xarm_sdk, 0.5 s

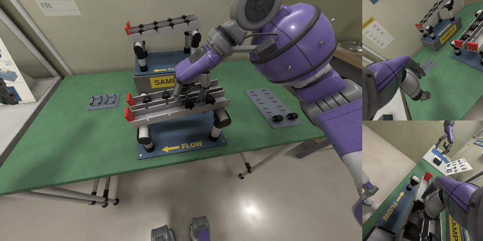R 417 -90 1037, 1 0 -100, 3 100 0, 23, tips 15 20 124, 15 74 126, 6 43 72, -10 41 65. L 409 330 1097, 0 0 -100, -96 29 0, 46, tips 15 -16 124, 24 -77 125, 7 -77 126, -10 -40 66. Base. Head -11 52. Camera 169 -15 1277, 60 -12 -79, -20 -98 0
right.set_servo_cartesian([417.5, -89.9, 1037.3, 179.9, 0.8, 178.2])
right.set_gripper_position(203)
right.move_thumb(14.7, 20.3, 124.5)
right.move_index(15.0, 73.8, 125.8)
right.move_middle(6.1, 42.6, 71.8)
right.move_ring(-10.0, 40.5, 65.3)
left.set_servo_cartesian([409.3, 329.6, 1097.2, -179.9, -0.2, -106.9])
left.set_gripper_position(403)
left.move_thumb(14.8, -16.3, 124.5)
left.move_index(23.9, -76.6, 125.4)
left.move_middle(6.6, -77.0, 125.5)
left.move_ring(-9.9, -40.0, 65.9)
base.move(0.0, 0.0, 0.0)
head.move(-11.4, 52.3)

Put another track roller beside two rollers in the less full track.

right.set_servo_cartesian([414.5, -170.3, 1075.7, 179.9, 0.9, 162.5])
right.set_gripper_position(245)
right.move_thumb(14.9, 17.7, 124.5)
right.move_index(14.9, 76.1, 125.8)
right.move_middle(6.1, 43.6, 73.8)
right.move_ring(-10.0, 40.6, 65.2)
left.set_servo_cartesian([409.1, 329.7, 1097.1, -179.9, -0.2, -106.9])
left.set_gripper_position(406)
left.move_thumb(14.7, -16.6, 124.5)
left.move_index(23.8, -76.0, 125.4)
left.move_middle(6.6, -76.4, 125.5)
left.move_ring(-9.9, -40.1, 65.8)
head.move(-11.5, 52.3)
